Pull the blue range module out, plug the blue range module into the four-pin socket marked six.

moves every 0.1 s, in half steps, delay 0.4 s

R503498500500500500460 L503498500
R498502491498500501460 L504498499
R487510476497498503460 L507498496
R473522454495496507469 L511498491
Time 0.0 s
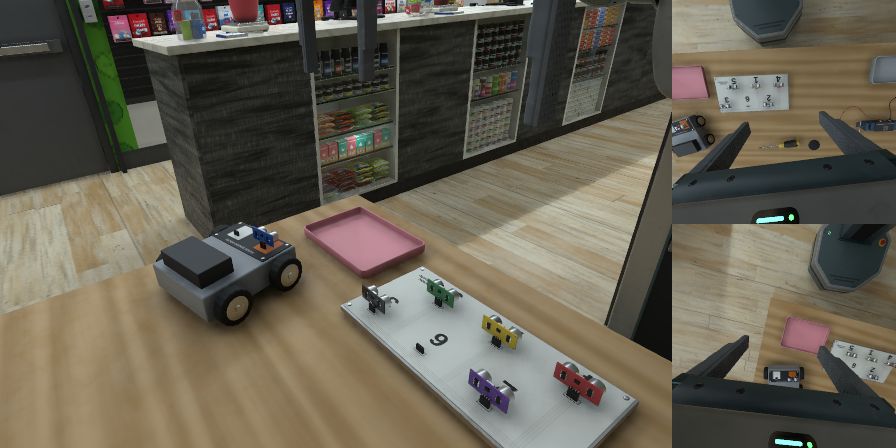C528 R497532429500600500564500423128e524478509 L544525310500600500564500423128e625475292

R461534434492494509500 L515498484
R451546416489494512500 L520498480
R443554404486492515500 L524498476
R438560398485492516500e473512433 L527498474
R435564395483490517500 L528498471
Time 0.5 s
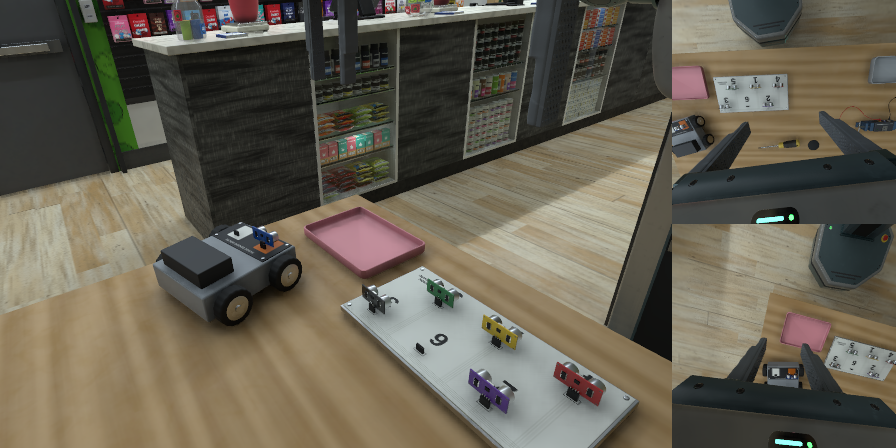C528 R494534426499600499565500424064e523478507 L544525310500600500564500423128e626475291

R435566395483490517500 L529498469
R435570395483490517500 L529498469
R436574396483490517500 L527498474
R439580399483492517500 L524498476
R445580410485492516500 L520498480
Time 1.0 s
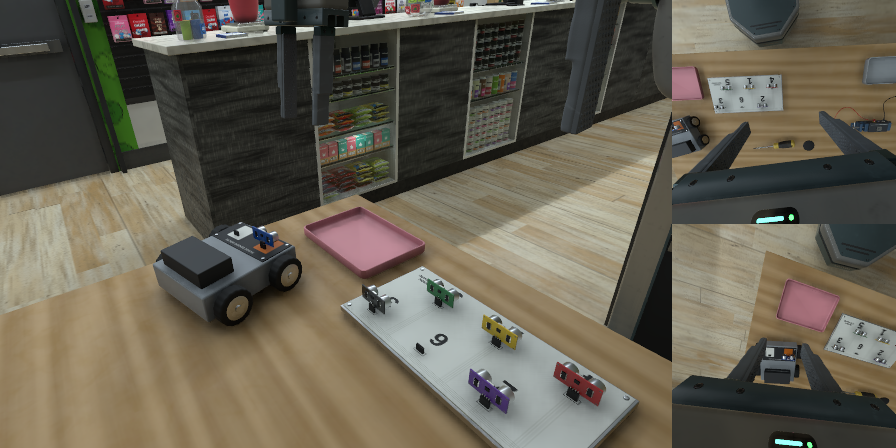C528 R482546407490599490569499427064e518480496 L548525305500600500564500423128e630476288

R454578426486492515500e486538441 L517498486
R465568445489494512500 L512498489
R480558465492496509500
R490540479
R496526490495498504500
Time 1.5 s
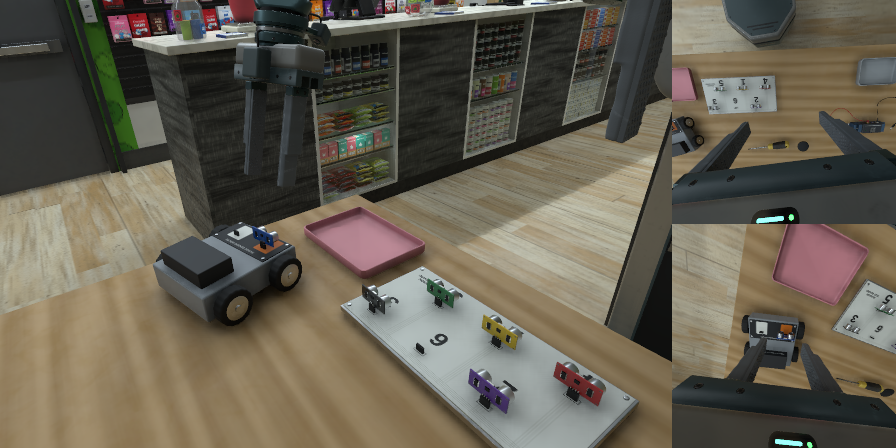C528 R470561388482596479573499432064e513487482 L552525300500600500564500423128e634476285

hold
hold
hold
hold
hold
